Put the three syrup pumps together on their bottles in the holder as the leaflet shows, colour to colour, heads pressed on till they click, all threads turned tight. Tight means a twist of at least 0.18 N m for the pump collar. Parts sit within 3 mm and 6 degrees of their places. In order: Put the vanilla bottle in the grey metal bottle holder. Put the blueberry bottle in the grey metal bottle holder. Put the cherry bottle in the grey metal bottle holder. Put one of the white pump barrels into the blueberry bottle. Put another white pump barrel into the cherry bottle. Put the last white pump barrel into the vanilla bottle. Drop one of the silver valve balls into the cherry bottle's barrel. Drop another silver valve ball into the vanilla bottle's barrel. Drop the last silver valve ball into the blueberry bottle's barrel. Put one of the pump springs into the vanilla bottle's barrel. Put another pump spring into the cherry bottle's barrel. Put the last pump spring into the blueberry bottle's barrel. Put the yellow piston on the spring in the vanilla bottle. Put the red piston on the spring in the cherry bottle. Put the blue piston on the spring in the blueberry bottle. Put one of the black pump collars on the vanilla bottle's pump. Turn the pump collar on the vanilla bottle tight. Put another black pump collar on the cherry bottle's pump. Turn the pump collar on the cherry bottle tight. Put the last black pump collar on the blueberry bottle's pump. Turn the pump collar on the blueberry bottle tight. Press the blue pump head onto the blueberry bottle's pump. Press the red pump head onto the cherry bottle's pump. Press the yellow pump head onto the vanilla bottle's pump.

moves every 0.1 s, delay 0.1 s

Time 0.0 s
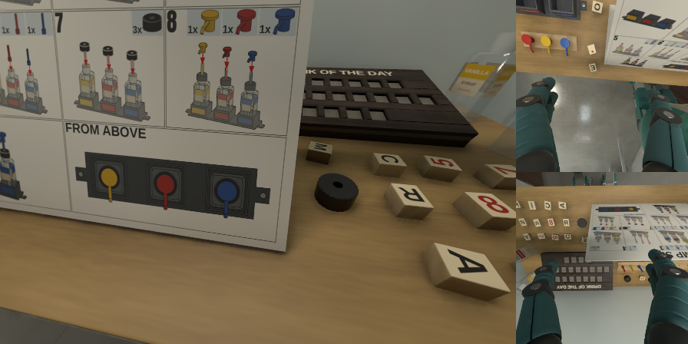C539 R503454298500600500401501513126t500425646i512574647m488574647e574411282 L403474286500600500599500488126t500575645i512426647m488426647e370433221 E507539

hold
R500497500e499504504 L500497500e502493497
R500490499501500500500e497507510 L500490499e505480493
R500481498e496503510 L500482499501500500500e506469491
R500474498501500500500e494497507 L500476499e505465491
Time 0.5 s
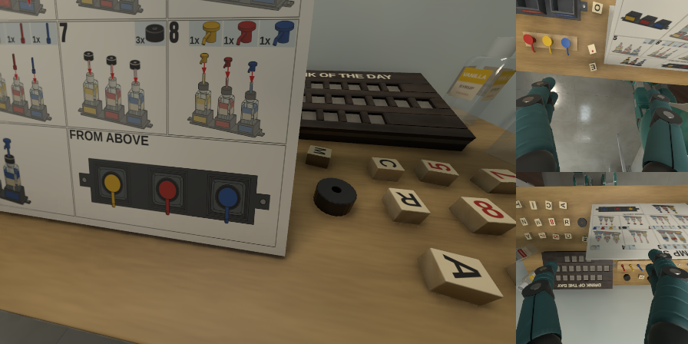C539 R503453297501600501401500513126t500425646i512574647m488574647e573415283 L402474285500600501599500488126t500575645i512426647m488426647e371432219 E507539

R500470498e492493504 L500471499501500500500e504465494
R499473499e493489500 L500473499e502468495
R499479500501500500500e495486497 L500479499e500472497
R500482500e497487496 L500481500e498475498
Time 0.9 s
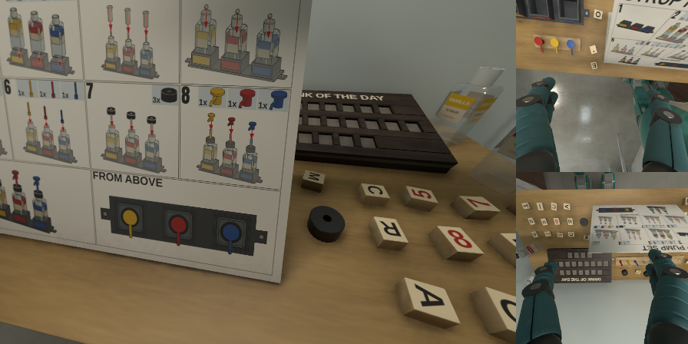C539 R503452295500600501401500513126t500425646i512574647m488574647e570423283 L402473283500600502599500488126t500575645i512426647m488426647e373428215 E507539

R500482499e496488495 L500482500e497477499
R500483500e495489494 L500483500e496478500
R500487502499500500500e495493494 L500486501e495479503
R500494504498500500500e496497493 L500493502499500500500e494483506
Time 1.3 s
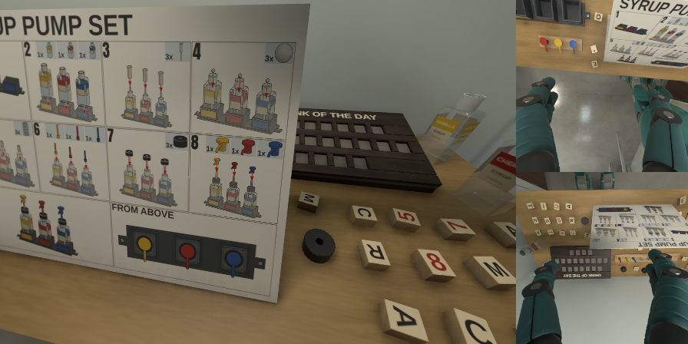C539 R503455293501600502401500513126t500425646i512574647m488574647e568429280 L402476282500600502599500488126t500575645i512426647m488426647e371429213 E507539

R501502505498500500500e498503497 L500501503498500500500e497491507
R501505503e500506501
L501502501
hold
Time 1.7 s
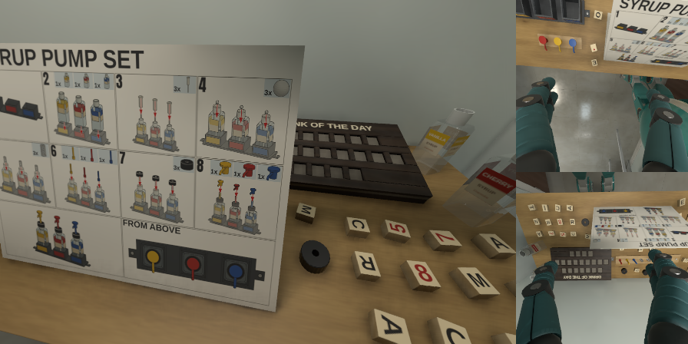C539 R503462294500600499401501513126t500425646i512574647m488574647e567436278 L402482283500600500599500488126t500575645i512426647m488426647e370430216 E507539

hold
E503499
E521495
E552487
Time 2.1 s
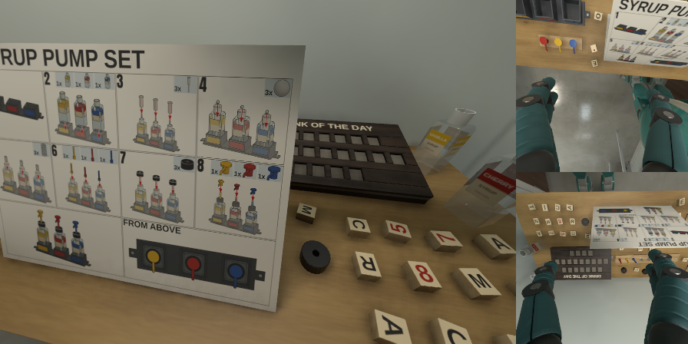C539 R503461294500600500401500514126t500425646i512574647m488574647e568436278 L403482284500600500599500487126t500575645i512426647m488426647e370430217 E507539

E585478
E608472
E614470
E601474
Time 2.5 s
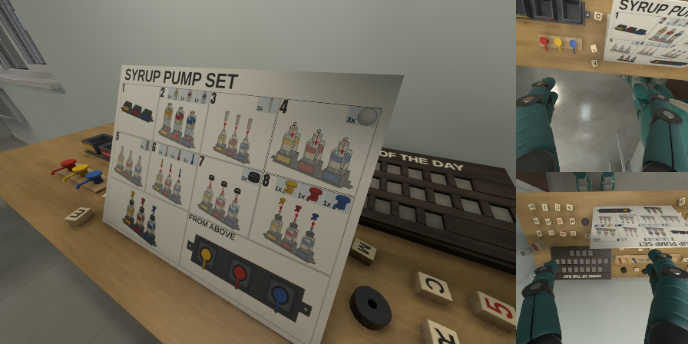C533 R527463289500600500412500548126t500425646i512574647m488574647e581438251 L429484315500600500588500453126t500575645i512426647m488426647e375432264 E528533

E570482
hold
hold
hold
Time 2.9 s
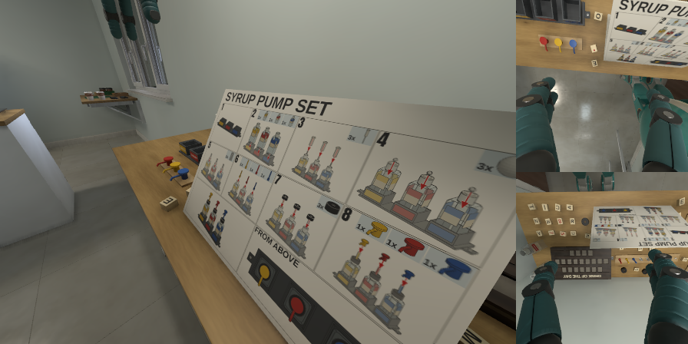C529 R544465279500600500430500572126t500425646i512574647m488574647e585440226 L458486332500600500571500429126t500575645i512426647m488426647e391434300 E545529

hold
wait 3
E492500
E472501
E442502
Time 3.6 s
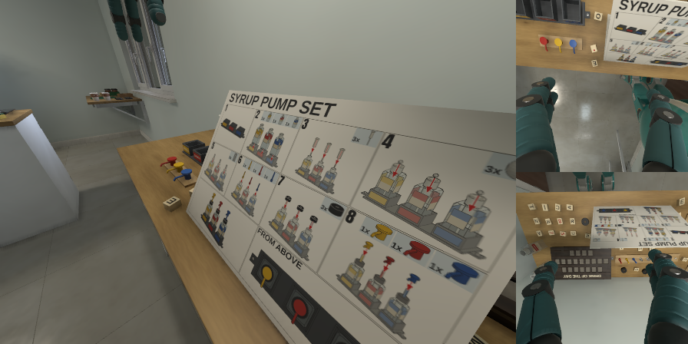C529 R544465279500600500431500572126t500425646i512574647m488574647e585440226 L458486332500600500570500429126t500575645i512426647m488426647e391434300 E545529

E409503
E381504
E361505
E351506
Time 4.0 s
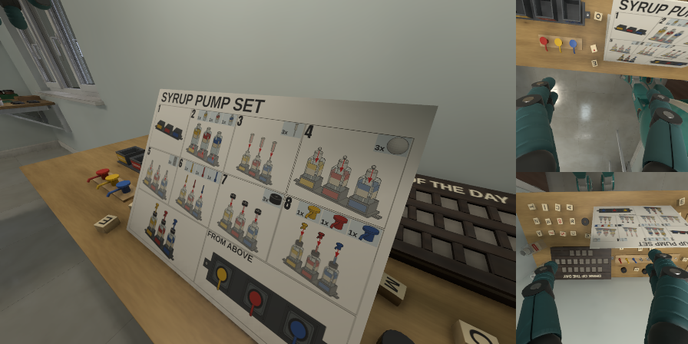C529 R525465290500600500411500545126t500425646i512574647m488574647e580439253 L426485312500600500590500456126t500575645i512426647m488426647e373434259 E526529

E352506
E363506
E384505
E413503
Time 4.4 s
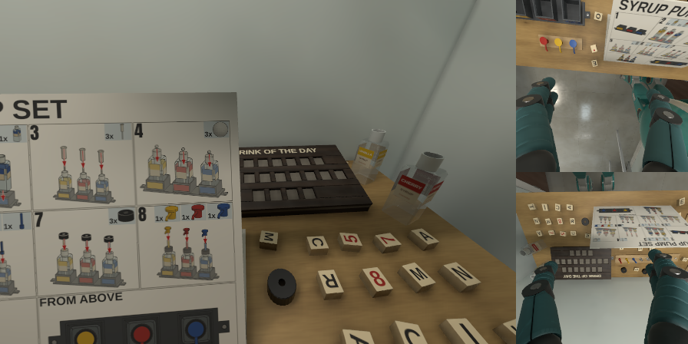C531 R483464291500600500402500483126t500425646i512574647m488574647e549439295 L390485249500600501598500519126t500575645i512426647m488426647e380433175 E489531

E447502
hold
hold
hold
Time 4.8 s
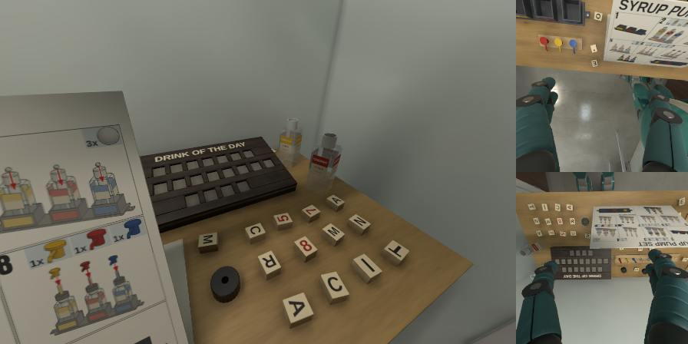C532 R465464282500600500411500454126t500425646i512574647m488574647e527438305 L388484215500600500588500547126t500575645i512426647m488426647e400433141 E472531

hold
hold
hold
R504504506t500503500i500497500m500497500e508498504 Lt500497500i500503500m500503500
R509508514500499500500t500512500i500489500m500489500e518495507 Lt500488500i500512500m500512500
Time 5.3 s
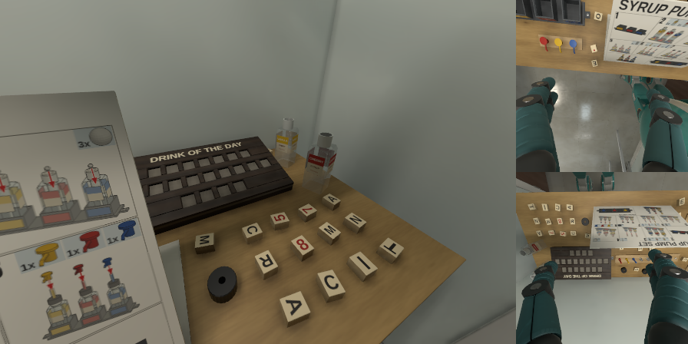C532 R464464282500600500412500453126t500425646i512574647m488574647e526438306 L389484214500600501588500548126t500575645i512426647m488426647e401433140 E471532

R515513523500498500500i500488500m500488500e529493510 Lt500488500i500512500m500512500
R519517530500498500500t500510499i500489499m500489499e537491511 Lt500490500i500511500m500511500
R523522536499498500500t500507499i500490499m500490499e541494512 Lt500493500i500511500m500511500
R524523539499498501500t500506500i500489500m500489500e540504513 Lt500494500i500511500m500511500
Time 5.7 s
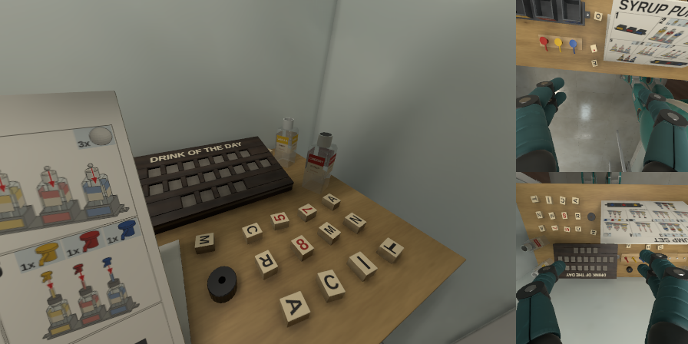C532 R471471293501600500413501451105t500438646i512560647m488560647e537435310 L389484214500600500588500548106t500562646i512440647m488440647e401433140 E471532

R525523539500498501500t500506500i500488500m500488500e535513513 Lt500494500i500511500m500511500
R525523539500497500500t500506500i500487500m500487500e531517512 Lt500494500i500511500m500511500
R524523540500497500500t500507500i500488500m500488500e529518510 Lt500493500i500511500m500511500
R524523539500498500500t500508500i500488500m500488500e529518508 Lt500492500i500511500m500511500
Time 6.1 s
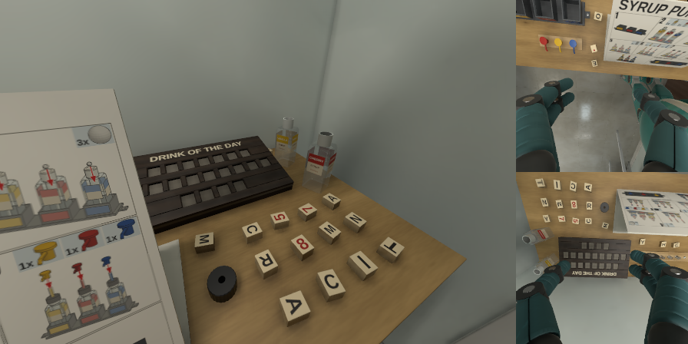C532 R482481310500600499415499447084t500445646i512546646m488546646e553439315 L389484214500600500588500548085t500555646i512453647m488453647e402432140 E471532

R525523539500498501500t500509500i500488500m500488500e528515505 Lt500491500i500511500m500511500
R525524539500498500500t500509500i500495500m500495500 Lt500491500i500510500m500510500
R525523539500497500500t500509500i500495500m500495500 Lt500491500i500505500m500505500
R524524539t500509500i500497500m500497500 Lt500492500i500504500m500504500
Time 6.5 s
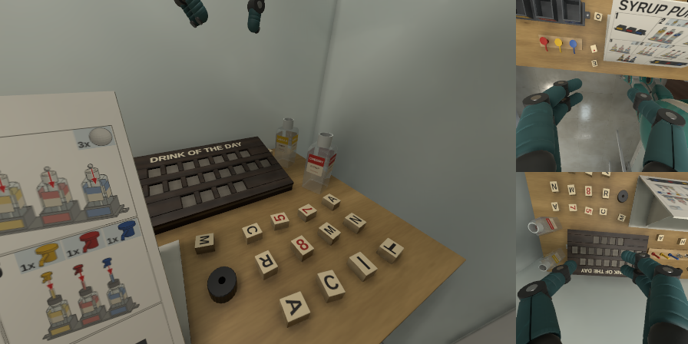C532 R494492327499600499417498444063t500455646i512535647m488535647e565447318 L389484214500600501588500548063t500545646i512465647m488465647e401433140 E471532

R524523540501498501500t500503500i500499500m500499500 Lt500490500
R524523539501497501500t500505499i500494499m500494499 Lt500498499i500504499m500504499
R525523539t500503500i500499500m500499500 Lt500491498i500509498m500509498
R524523539500498500500t500505500e510509500 Lt500498500i500502500m500502500
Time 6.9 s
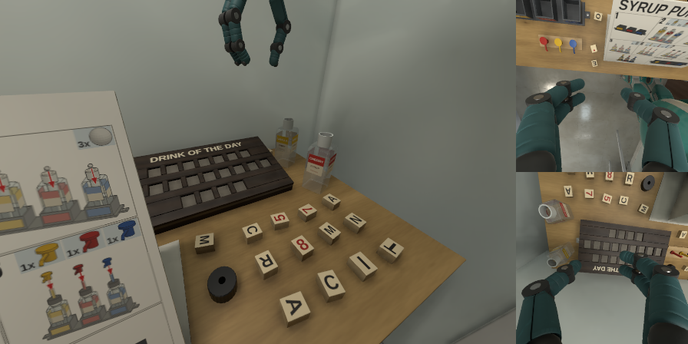C532 R505502345498600498419498441053t500462645i512532646m488532646e574454319 L389484214500600501588500548051t500537646i512468647m488468647e401433140 E471532

R524523539500497500500t500502500i500499500m500499500e507508500 Lt500490498i500505499m500505499
R524523540t500510499i500493499m500493499 Lt500500501i500496501m500496501
R525524540500498501500t500502500i500501500m500501500
R524524539500497501500m500502500 Lt500503501
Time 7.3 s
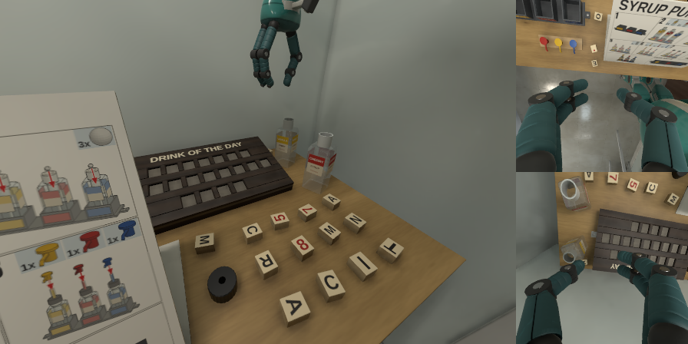C532 R516513362498600497421497439043t500468645i512528646m488528646e577458319 L389484214500600501588500548043t500531645i512471646m488471646e401433140 E471532

R523524537501497500500i500504501
R520525533501498500500
R514524521
R507521511501499500500
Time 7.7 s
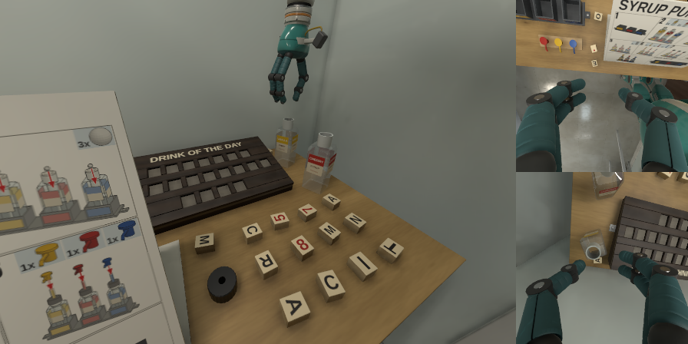C532 R526524377497600497423496436048t500467645i512532647m488532646e574465320 L389484214500600501588500548047t500533646i512468647m488468647e401433140 E471532

R502512504
R500505501
R500501500500500500500
hold
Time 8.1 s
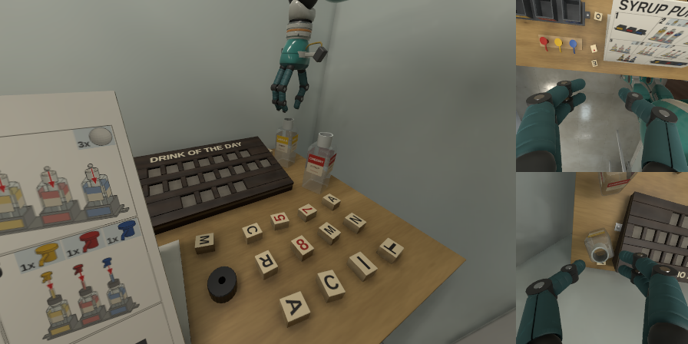C532 R527528379497600498424496435048t500467645i512532647m488532646e573468320 L389484214500600501588500548047t500533646i512468647m488468647e401433140 E471532

hold
hold
R501505501
R502511501
R502518501
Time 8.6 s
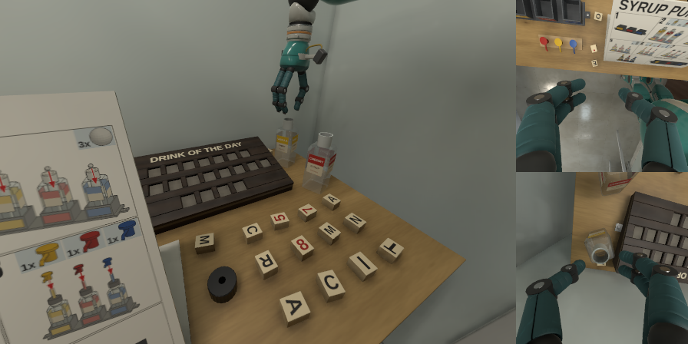C532 R528530379497600497424496435048t500467645i512532647m488532646e573469320 L389484214500600501588500548047t500533646i512468647m488468647e401433140 E471532

R501521501
R500519501
R500513500
R500507500
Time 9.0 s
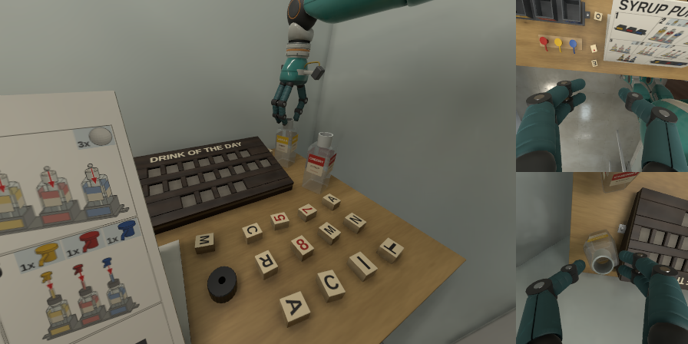C532 R528538379497600497424496435048t500467645i512532647m488532646e573473320 L389484214500600500588500548047t500533646i512468647m488468647e401433140 E471532

R500503500
hold
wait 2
Rt500505500i500494499m500496500
hold
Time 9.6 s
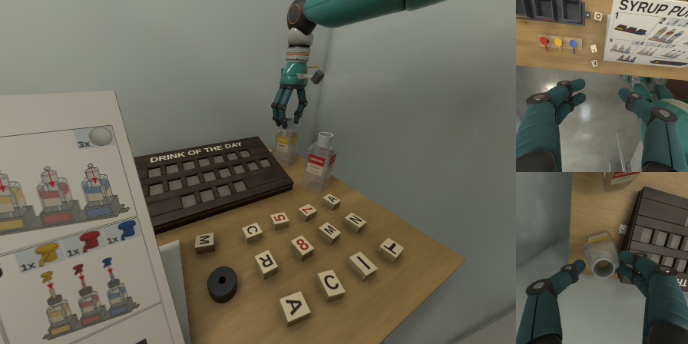C532 R528540379497600497424496435048t500467645i512532647m488532646e573474320 L389484214500600501588500548047t500533646i512468647m488468647e401433140 E471532

Ri500495500m500496500
Rt500505500i500496500m500496500
Rt500505500i500496500m500496500
Rt500505500i500495500m500496500
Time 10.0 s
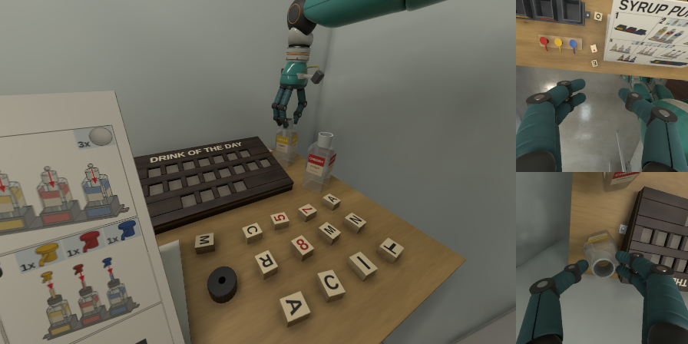C532 R528539379497600497424496435038t500472645i512527646m488528646e573474320 L389484214500600501588500548047t500533646i512468647m488468647e401433140 E471532

Rt500505500i500496500m500496500
Rt500505500i500496500m500496500
Rt500505500i500496500m500496500
Rt500502500i500496500m500496500
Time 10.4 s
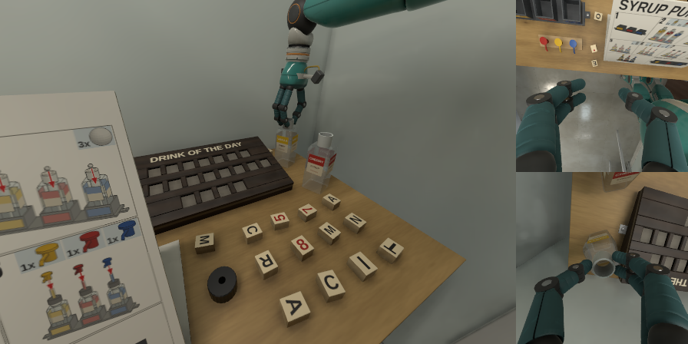C532 R528539379497600497424496435027t500478645i512522646m488523646e573474320 L389484214500600501588500548047t500533646i512468647m488468647e401433140 E471532

Rt500501500i500499500m500501500
Rt500507498i500496499m500496499
Rt500513495i500492497m500492497
Rt500517493i500488496m500488496
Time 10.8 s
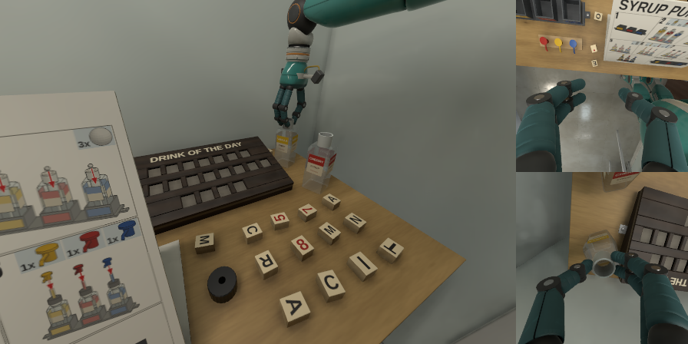C532 R528539379497600497424496435024t500480646i512521647m488522646e573474320 L389484214500600501588500548047t500533646i512468647m488468647e401433140 E471532

R500497500t500515494m500488496
R500490500t500515494i500487496m500487496
R500479500
R500469500
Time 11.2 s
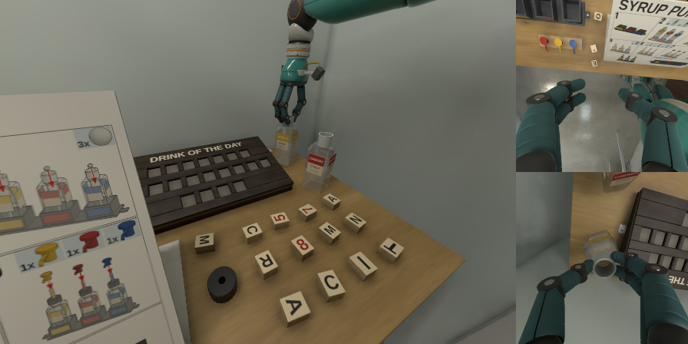C532 R528536379497600497424496435022t500481645i512520646m488522646e573473320 L389484214500600500588500548047t500533646i512468647m488468647e401433140 E471532

R500460500
R500453499
R500456499
R500466500e498481499
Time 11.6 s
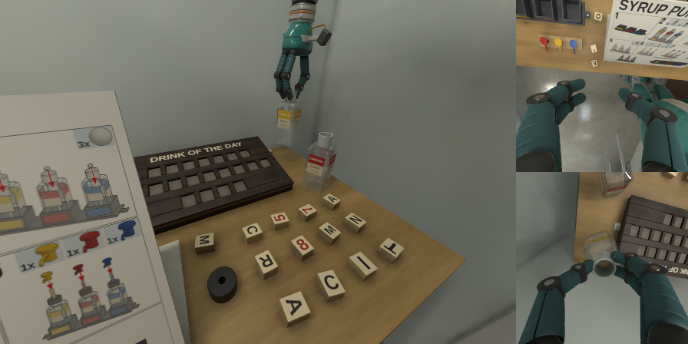C532 R528518379497600498424496435022t500481645i512520646m488521646e573465320 L389484214500600501588500548047t500533646i512468647m488468647e401433140 E471532

R500480500e498487499
R501491500
R500495501
hold
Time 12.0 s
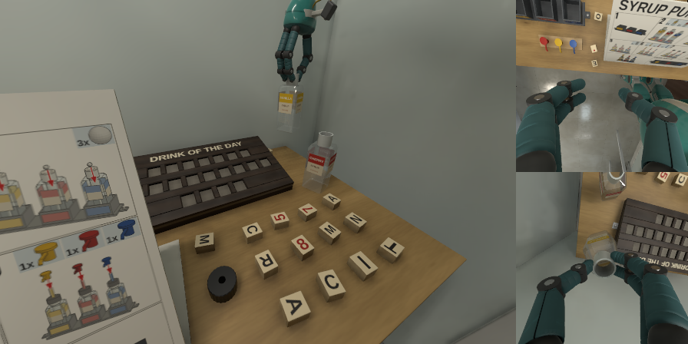C532 R528510379497600497424496435022t500481645i512520646m488521646e573460320 L389484214500600501588500548047t500533646i512468647m488468647e402433140 E471532

hold
hold
hold
B500502500
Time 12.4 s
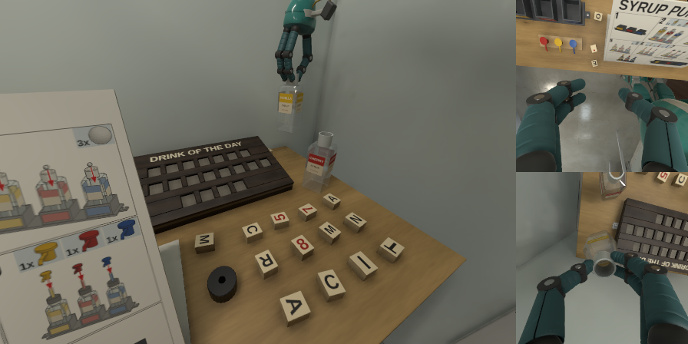C532 R528510379497600497424496435022t500481645i512520646m488521646e572460320 L389484214500600501588500548047t500533646i512468647m488468647e402433140 E471532

B500504500
B501506500
B501508500
B501511500
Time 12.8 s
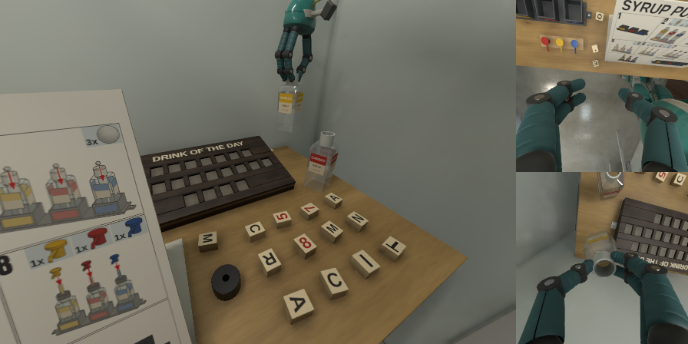C532 R528510379497600497424496435022t500481645i512520646m488521646e572460320 L389484214500600501588500548047t500533646i512468647m488468647e402433140 E471532

B501513499
B501514499
B502516500
B502518500
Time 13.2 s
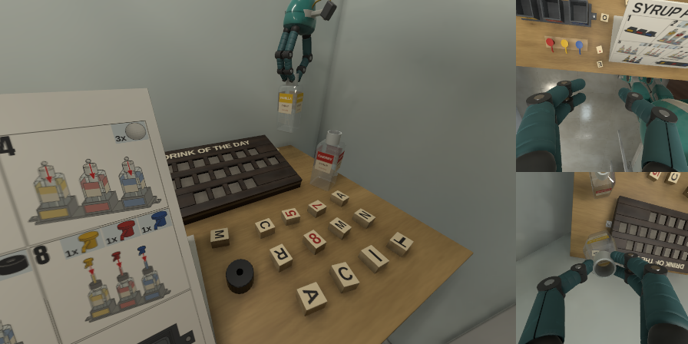C532 R528510379497600497424496435022t500481645i512520646m488521646e573460320 L389484214500600501588500548047t500533646i512468647m488468647e402433141 E471532

B502520499
B502521499
B502523500
B502525500
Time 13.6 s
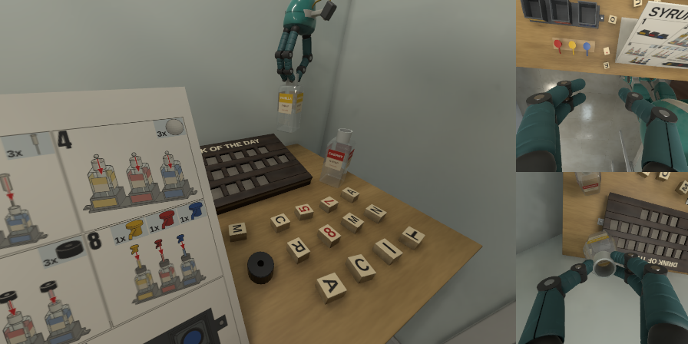C532 R528510379497600497424496435022t500481645i512520646m488521646e573460320 L389484214500600501588500548047t500533646i512468647m488468647e403433141 E471532

B502526499
B503528499
B503530499
B503531499
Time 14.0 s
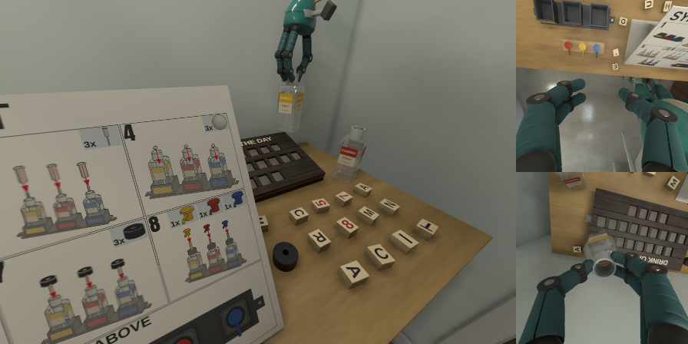C532 R528510379497600497424496435022t500481645i512520646m488521646e574460321 L389484214500600501588500548047t500533646i512468647m488468647e403433141 E471532

B503532499
B503533500
B503534500
B503535499
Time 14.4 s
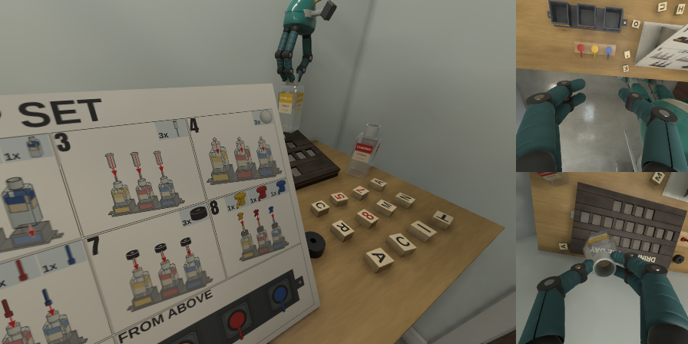C532 R528510379497600497424496435022t500481645i512520646m488521646e574460321 L389484214500600500588500548047t500533646i512468647m488468647e403433141 E471532

B503536499
B504537499
B504538499
B504539499
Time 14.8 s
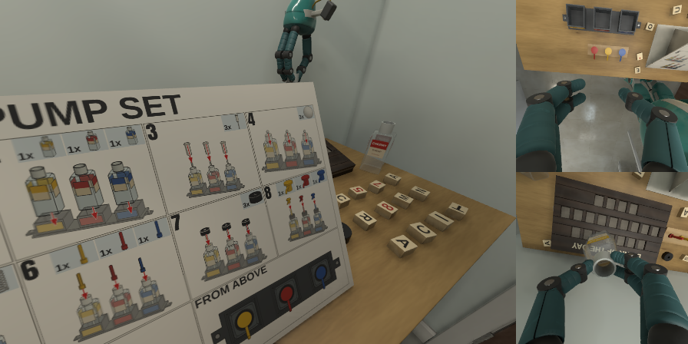C532 R528510379497600497424496435022t500481645i512520646m488521646e574460321 L389484214500600501588500548047t500533646i512468647m488468647e403433141 E471532

B504539499
B503539499
B503539499
B504540499
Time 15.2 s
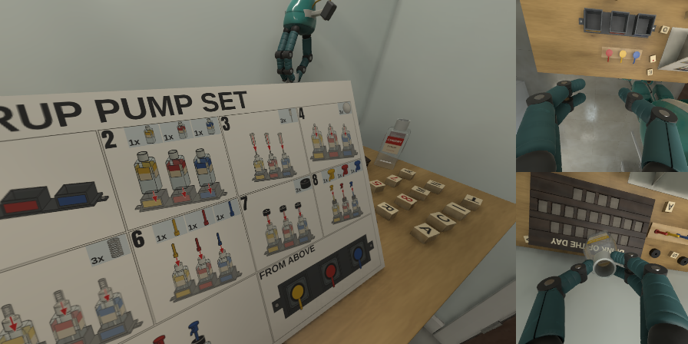C532 R528510379497600497424496435022t500481645i512520646m488521646e574460321 L389484214500600500588500548047t500533646i512468647m488468647e404433141 E471532

B504540499
B504540499
B504540499
B504539499
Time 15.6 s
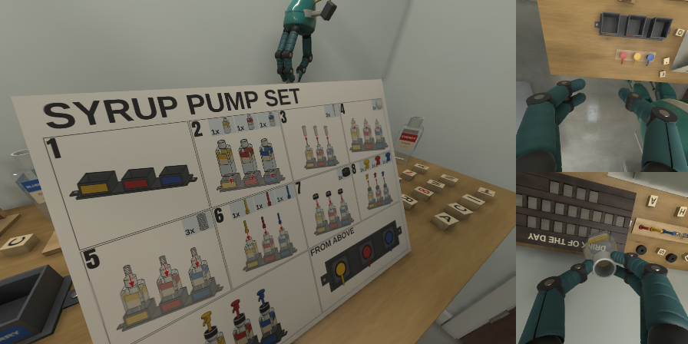C532 R528510379497600497424496435022t500481645i512520646m488521646e574460321 L389484214500600500588500548047t500533646i512468647m488468647e404433141 E471532

B503539499
B503539499
B504538499
B504537499
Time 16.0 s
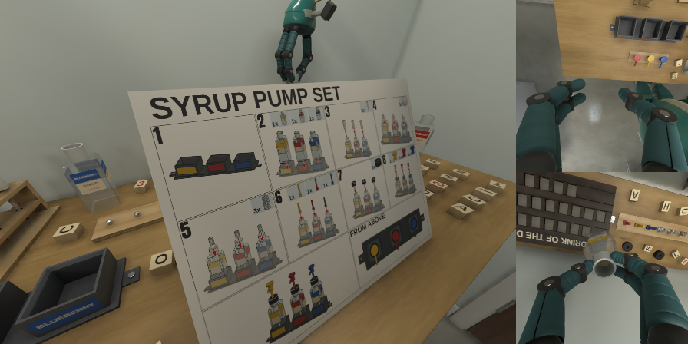C532 R528510379497600497424496435022t500481645i512520646m488521646e574460321 L389484214500600501588500548047t500533646i512468647m488468647e404433141 E471532

B503536499
B503535499
B503535499
B503534499
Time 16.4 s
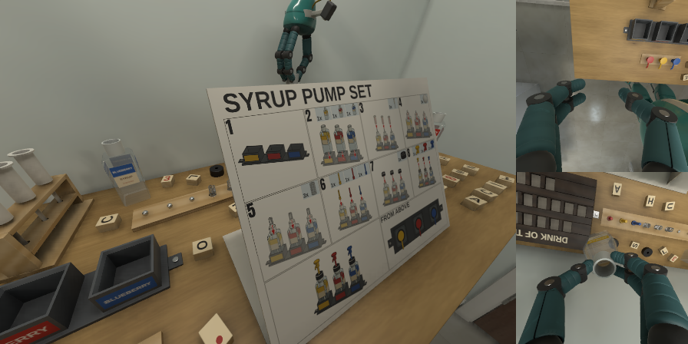C532 R528510379497600497424496435022t500481645i512520646m488521646e574460321 L389484214500600501588500548047t500533646i512468647m488468647e403433141 E471532

B503532499
B503531499
B503530500
B503528500
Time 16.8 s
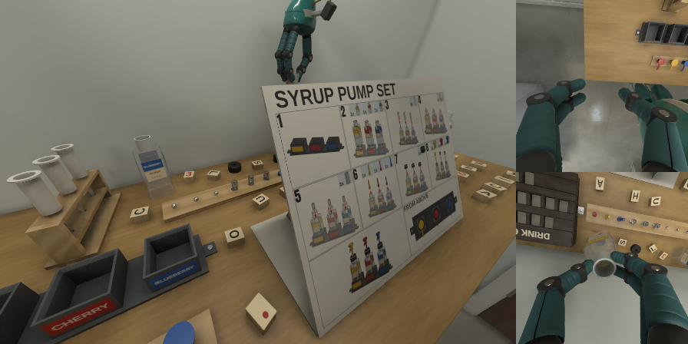C532 R528510379497600497424496435022t500481645i512520646m488521646e574460321 L389484214500600500588500548047t500533646i512468647m488468647e403433141 E471532

B503527499
B502525499
B502524499
B502522500
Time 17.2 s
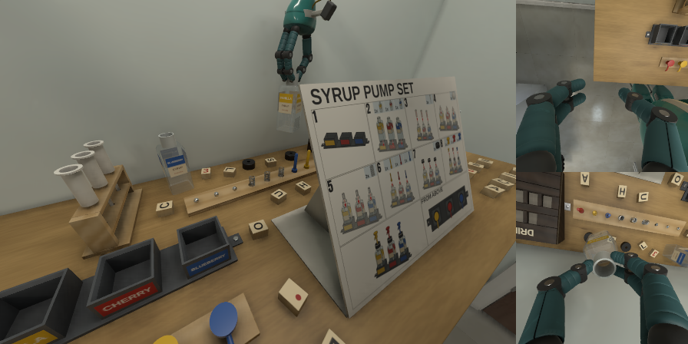C532 R528510379497600497424496435022t500481645i512520646m488521646e573460320 L389484214500600500588500548047t500533646i512468647m488468647e403433141 E471532

B502520500
Rt500514495i500487495 B502518500
B502517499
B501515499
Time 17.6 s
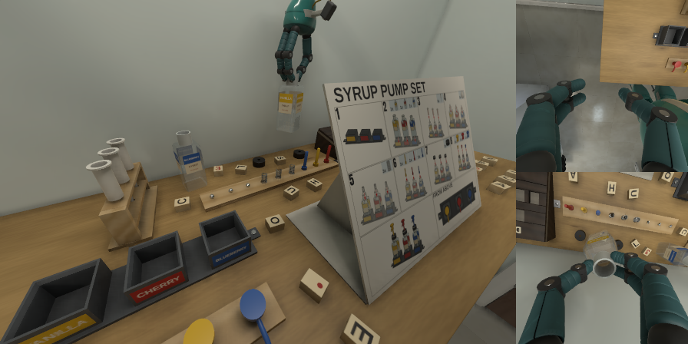C532 R528510379497600497424496435022t500481645i512520646m488521646e573460320 L389484214500600501588500548047t500533646i512468647m488468647e402433140 E471532

B501512500
B501510500
B501509500
B501507500
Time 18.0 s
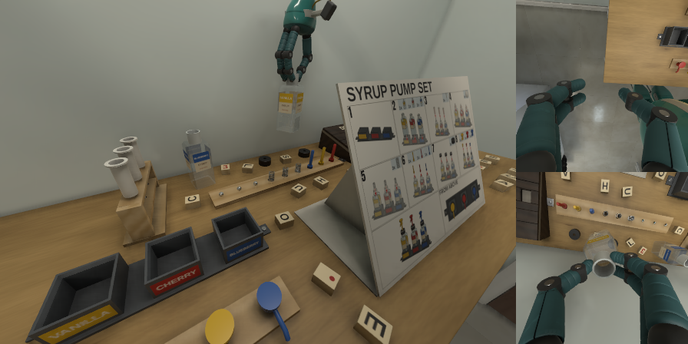C532 R528510379497600497424496435022t500481645i512519646m488521646e573460320 L389484214500600501588500548047t500533646i512468647m488468647e402433140 E471532

B500504500
B500502500
hold
hold
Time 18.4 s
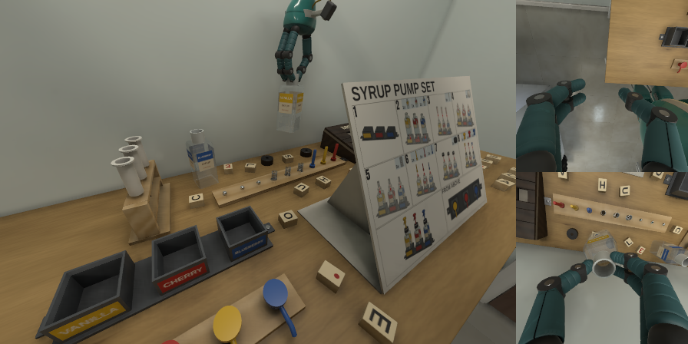C532 R528510379497600497424496435022t500481645i512519646m488521646e572460320 L389484214500600501588500548047t500533646i512468647m488468647e402433140 E471532

hold
hold
hold
E506499
E525497
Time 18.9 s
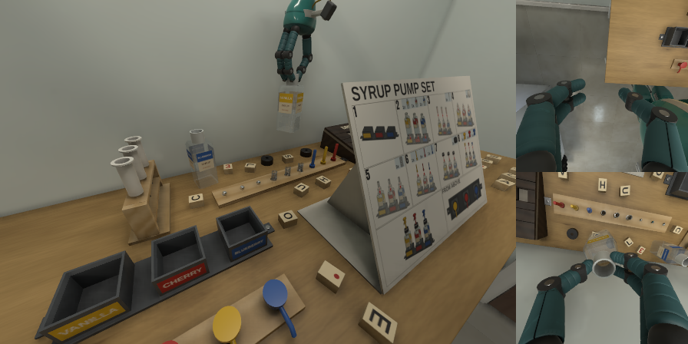C532 R528510379497600497424496435022t500481645i512519646m488521646e572460320 L389484214500600501588500548047t500533646i512468647m488468647e402433140 E471532

E547494
E558493
E547495
hold
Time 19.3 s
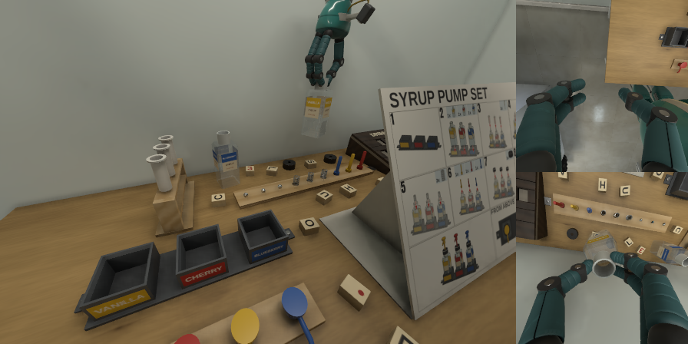C531 R551511373497600498415496448022t500481645i512519646m488521646e586460308 L388485231500600501594500534047t500533646i512468647m488468647e389433157 E480530

hold
hold
hold
hold
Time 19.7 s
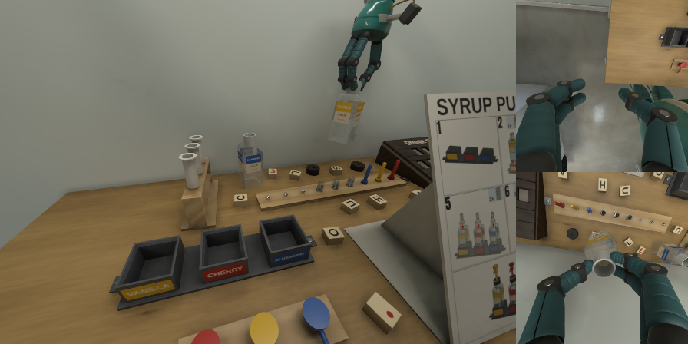C530 R565511368497600498410496456022t500481645i512519646m488521646e593460300 L389485242500600501597500525047t500533646i512468647m488468647e383433168 E486530

hold
R494500495500501500500
R486501489500502500500
R477501481500503500500
R469501475500504500500
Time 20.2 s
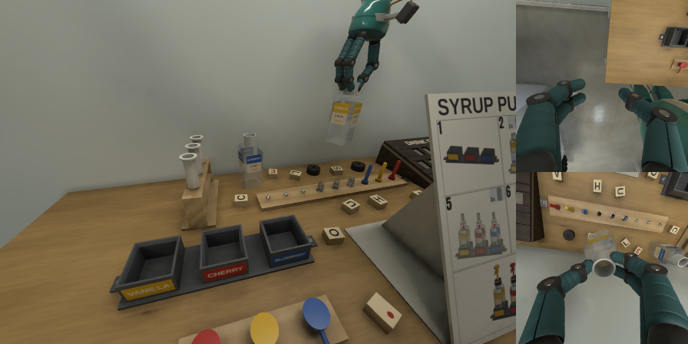C530 R561511365497600498409496458022t500481645i512519646m488521646e594460299 L389485242500600501597500525047t500533646i512468647m488468647e383433168 E486530

R464502470499504500500
R462502468499505500500
R460502468500505501500e499497500
R460502468500505501500
